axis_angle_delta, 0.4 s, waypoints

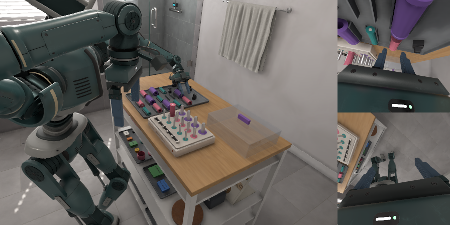R 349 -227 379, 0 0 -100, 0 -100 0, 110. L 438 525 65, 44 -54 -72, 77 63 0, 37. Base. Camera 518 -667 662, -12 84 -53, 98 18 5

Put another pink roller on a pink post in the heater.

right position: 0.0 0.0 0.0
left position: 0.1 -0.1 -3.1; rotation: -0.74 -0.67 -0.01 0.5; gripper: 3.3
base: 0.0 0.0 0.0
